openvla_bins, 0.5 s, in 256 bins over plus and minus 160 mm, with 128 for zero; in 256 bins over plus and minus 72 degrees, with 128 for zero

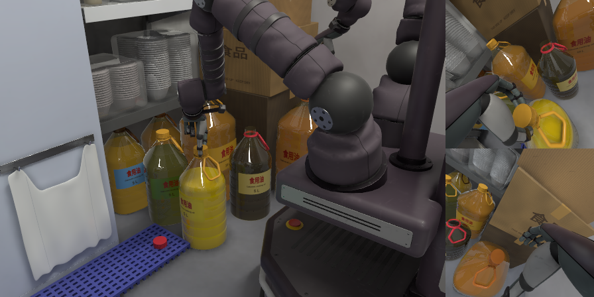R 363 -300 1475, 2 91 42, -63 -31 71, 114, tips 15 -24 137, 21 109 141, 4 109 141, -13 110 136, -28 111 118. L -72 -1 1334, 2 91 41, -1 41 -91, 41, tips 14 -10 140, 24 -65 140, 6 -66 141, -9 -34 60, -23 -34 54. Camera 912, -2 -91 -42

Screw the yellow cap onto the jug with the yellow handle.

128 128 128 128 128 128 255 128 128 128 128 128 128 128 128 128 128 128 128 128 128 128 128 127 127 128 164 146 59 128 128 128 128 128 128 128 128 128 128 126 127 128 128 127
